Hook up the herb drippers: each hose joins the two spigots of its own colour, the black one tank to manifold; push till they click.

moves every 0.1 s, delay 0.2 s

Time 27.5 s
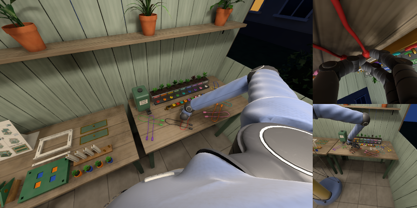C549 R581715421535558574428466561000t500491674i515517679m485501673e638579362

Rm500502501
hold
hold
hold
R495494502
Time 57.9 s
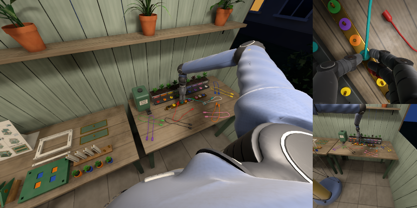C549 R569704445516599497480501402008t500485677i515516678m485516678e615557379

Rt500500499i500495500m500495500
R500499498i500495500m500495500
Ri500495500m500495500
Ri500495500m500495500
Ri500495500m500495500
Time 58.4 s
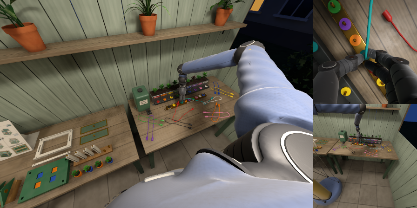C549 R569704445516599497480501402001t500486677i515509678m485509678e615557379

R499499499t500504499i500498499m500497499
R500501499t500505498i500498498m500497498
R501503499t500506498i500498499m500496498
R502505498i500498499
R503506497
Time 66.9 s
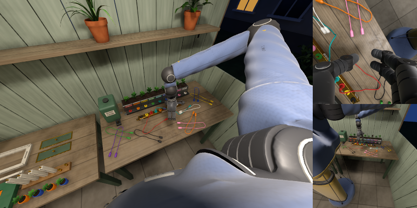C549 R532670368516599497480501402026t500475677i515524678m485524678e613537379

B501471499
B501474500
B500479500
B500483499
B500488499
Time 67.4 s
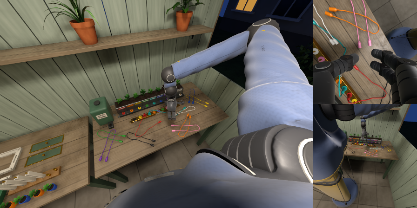C549 R532670368516599497480501402026t500475677i515524678m485524678e613537379

B500492500
hold
hold
hold
R500504497
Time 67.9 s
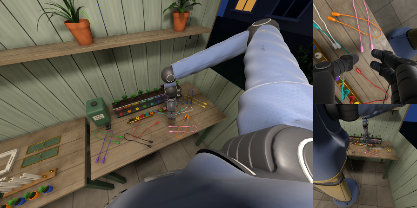C549 R532670368516599497480501402026t500475677i515524678m485524678e613537379

R501510496500500501500
R502514495500501505500
R503515494500502510500
R503515494500502516500e553512469
R503514494499503519500
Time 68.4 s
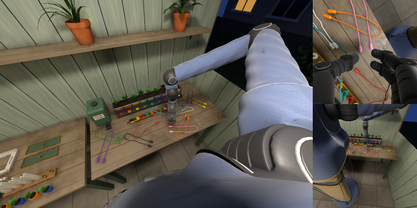C549 R533676366508600497478499402026t500475677i515524678m485524678e622542376

R502513494499503520500
R502514494499503521500
R502515495499503522500
R502516494499503523500
R503520493498504527500
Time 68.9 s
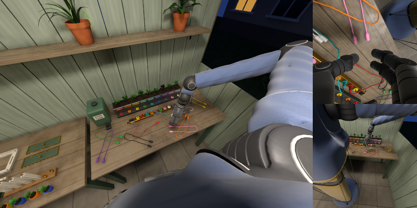C549 R533685364472596495476488404026t500475677i515524678m485524678e651553353

R504523493498505530500
R505522494498505530500
R504520494498504528500
R503518495499503523500
R502517495499502517500
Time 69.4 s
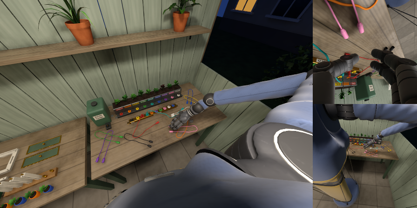C549 R533696362430571494479471407026t500475677i515524678m485524678e668562332

R501519494500501510500
R501520493500501505500
R501516493
R500510495e497510502
R500504497
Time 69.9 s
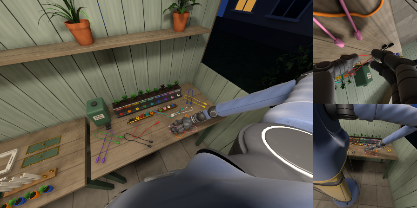C549 R534706359418557494483466408026t500475677i515524678m485524678e666568335

hold
hold
R499499499
hold
hold
hold
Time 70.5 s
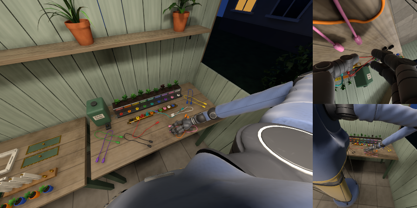C549 R534707359418557494483466408026t500475677i515524678m485524678e666569335

R500499499
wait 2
R500502500
R500506500
R500512500e496511503
R500517500501501500500e497515501
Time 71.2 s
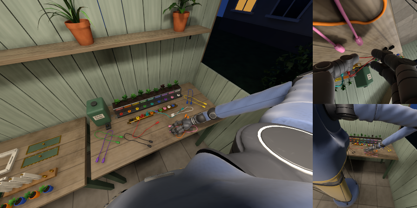C549 R534709360418557494482466408026t500475677i515524678m485524678e665570336

R500517499e497514501
R500514499e495511504
R500510499t500504499i500496499m500497499e495509504
R500506500t500501500i500498500m500498500
R500504498t500504499i500495499m500496499
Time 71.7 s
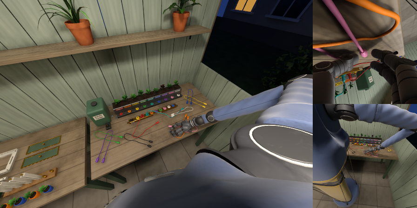C549 R534717360418557496482467407023t500478676i515523678m485523678e663576337

Rt500512496i500489497m500490497
Rt500522491i500481493m500482494
Rt500524488i500479491m500479492
Rt500519490i500479491
Rt500518491i500475490m500491496
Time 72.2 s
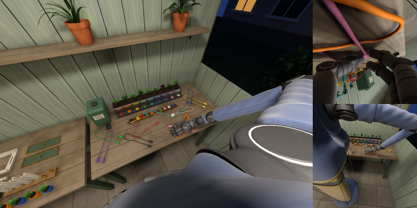C549 R534718361418557496482467407000t500490672i515518677m485507673e663577337

Rt500517492m500494498
hold
Ri500474489
hold
R500501497
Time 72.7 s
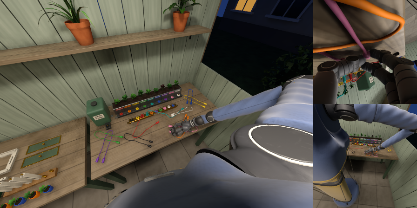C549 R534718361418557496482466408000t500490672i515518677m485502672e663577337

R501501497
hold
R501501497500500499500
R502501497
Rt500518491i500473488m500494497
R502500497
R501498497
R501496498
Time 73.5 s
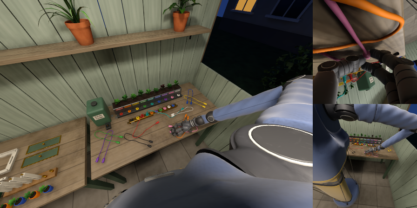C549 R535718360418557495481466408000t500491672i515519677m485502672e663576337

R500491498t500516493i500473489m500495498
R499488498t500511496i500477491m500499500
R499488499t500505499i500482494m500503502
R499490499t500503499i500484494m500505502
R499494499t500505498i500485494
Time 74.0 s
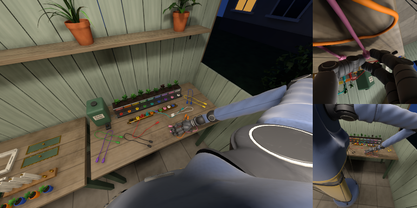C549 R535714360418558496481467408000t500489674i515518678m485503673e665574335

Rt500508497i500484494m500501501
hold
hold
R498494504
R497489509500501500500
R496485514500505499500
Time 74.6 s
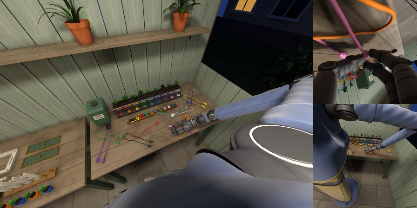C549 R535713360418558495481466408001t500488675i515517678m485506674e665573334

R496484518500511498500
R495485521500520497500
R492485522500527495500t500510496i500483494m500498500
R492487521497529490500t500513494i500481492m500496498
R492489521494528485500t500516492i500479491m500494497
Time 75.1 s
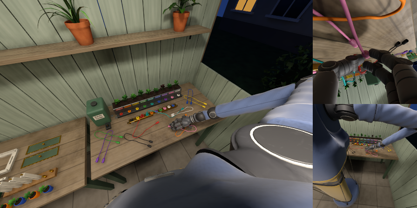C549 R533705371422561513460467415001t500488675i515517678m485505674e668571331

R492491521492525483500t500518491i500476490m500493497e487499519
R492493520490523483500t500521489i500474488m500493496e479500529
R492493519488522484500t500523488i500472487m500492496e472501536
R492493518487521485500t500525487i500473489m500492496e466501542
R493493519487520486500e457499547
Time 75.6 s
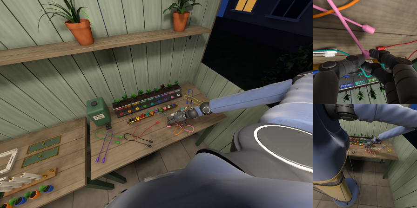C549 R530702383453582533418474449000t500489674i515517678m485501672e660571342

R493493520486521486500i500472488m500492496
R494494521483522487500
R494494523481523488500
R494494525478526489500
R494493528476528490500e446496537
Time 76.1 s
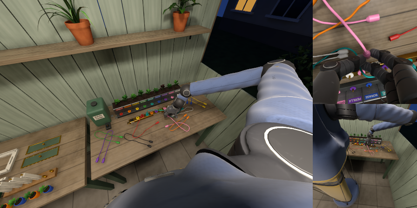C549 R528700394485597520401486491000t500492674i515519680m485501672e636569366

R494494528474527492500e450498531
R494494529473525495500e453503526
R495496528473518497500e451501524
R496497528474510499500t500520489i500472488m500493497e439495528
R495497528478505500500t500523487i500470487m500491496e432492527
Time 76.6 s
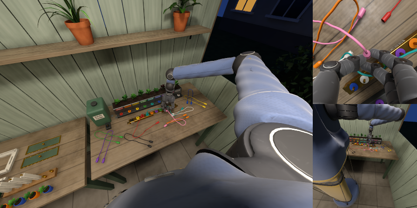C549 R526698408497597476408507539000t500492674i515519680m485501672e610568381

R494499528483502501500e430498523
R495503525491500501500e440499517
R496508522497499500500e449501512
R499509514t500522487m500492496e464504508
R500510505t500517491i500475490m500496498e477505504
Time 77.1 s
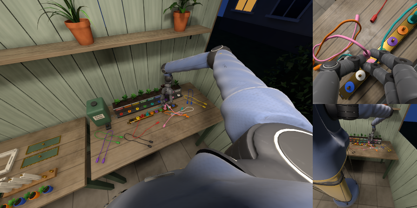C549 R524699422494584446411519541000t500492674i515519680m485500672e580565391

R501506500501500499500
R500501499t500512494i500479492m500500501
Rt500508497i500482494m500503502
hold
Rt500509496
